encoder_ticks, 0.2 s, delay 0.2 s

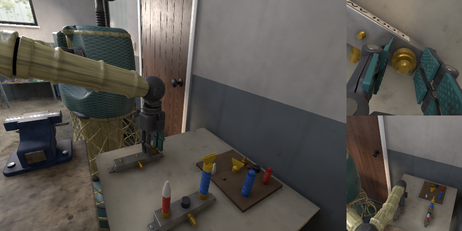R joints 109 39 65 124 95 72 -99, 584 -77 53, 1 0 -100, -1 100 0, 40. Torso joints 601. Base. Camera 1009 -400 434, -64 64 -41, 69 72 5
3288,2491,2790,3462,3130,2863,916,40,601,0,0,2048

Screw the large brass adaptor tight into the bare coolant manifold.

3289,2493,2790,3463,3130,2862,921,0,601,0,0,2048
